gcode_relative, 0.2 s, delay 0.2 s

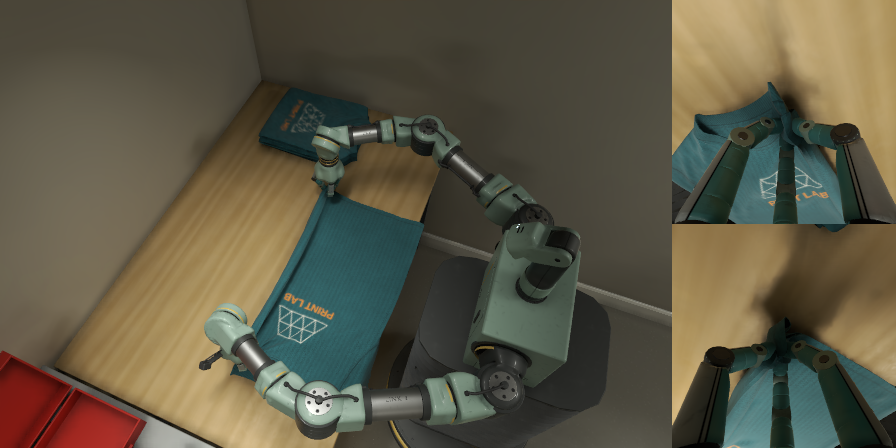R 626 -296 57, 0 0 -100, -100 1 0, 7, tips 0 -18 143, 8 -1 146, -8 -1 146. L 631 295 58, 0 0 -100, 100 -1 0, 5, tips 0 17 144, 8 -1 147, -6 1 146. Base. Camera 238 553 1297, 22 -50 -84, -93 -37 -3

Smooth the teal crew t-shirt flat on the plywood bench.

T1 G91 G1 X0.3 Y0.0 Z-0.1 A0.0 B0.0 C0.0 S29.0
T2 G91 G1 X0.3 Y0.0 Z-0.2 A0.0 B0.0 C0.0 S33.8
M100 (base) 28.7 0.0 0.0
